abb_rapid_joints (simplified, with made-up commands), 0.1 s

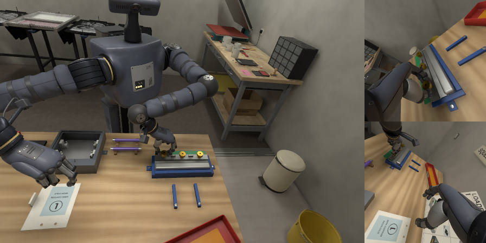R joints 122 115 -99 118 107 -82 -32, 326 -463 200, 0 0 -100, 80 60 0, 62, tips 15 8 125, 24 86 125, 6 86 125, -10 40 66, -22 39 60. L joints 88 -15 -101 94 75 -115 160, 379 -97 73, 0 1 -100, -61 -79 0, 20, tips 15 -30 124, 24 -64 125, 6 -66 125, -10 -43 56, -22 -42 51. Torso joints 698. Base. Camera 733 -495 670, -46 64 -61, 74 66 13
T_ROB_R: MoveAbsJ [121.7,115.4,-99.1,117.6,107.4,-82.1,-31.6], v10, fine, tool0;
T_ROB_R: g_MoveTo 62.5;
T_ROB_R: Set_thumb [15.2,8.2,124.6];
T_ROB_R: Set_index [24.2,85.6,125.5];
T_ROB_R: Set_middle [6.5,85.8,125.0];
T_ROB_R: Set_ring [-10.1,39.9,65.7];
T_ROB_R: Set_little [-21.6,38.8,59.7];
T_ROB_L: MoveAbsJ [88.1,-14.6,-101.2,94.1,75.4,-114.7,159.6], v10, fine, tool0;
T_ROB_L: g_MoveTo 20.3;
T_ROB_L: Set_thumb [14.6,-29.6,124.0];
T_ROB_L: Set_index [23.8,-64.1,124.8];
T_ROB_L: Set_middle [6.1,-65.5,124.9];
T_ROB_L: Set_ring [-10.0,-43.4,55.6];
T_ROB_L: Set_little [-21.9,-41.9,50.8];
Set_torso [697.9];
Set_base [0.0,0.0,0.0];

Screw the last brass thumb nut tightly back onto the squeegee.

T_ROB_R: g_MoveTo 62.8;
T_ROB_R: Set_thumb [15.2,8.5,124.6];
T_ROB_R: Set_index [24.1,85.7,125.5];
T_ROB_R: Set_middle [6.5,86.0,125.0];
T_ROB_R: Set_ring [-10.4,40.0,65.4];
T_ROB_R: Set_little [-21.3,38.8,59.8];
T_ROB_L: MoveAbsJ [87.7,-14.7,-101.6,93.9,75.0,-114.4,159.6], v30, fine, tool0;
T_ROB_L: g_MoveTo 5.4;
T_ROB_L: Set_thumb [14.4,-37.2,121.8];
T_ROB_L: Set_index [23.4,-61.1,124.1];
T_ROB_L: Set_middle [6.0,-60.1,123.0];
T_ROB_L: Set_ring [-10.4,-42.9,55.8];
T_ROB_L: Set_little [-21.3,-41.2,51.1];
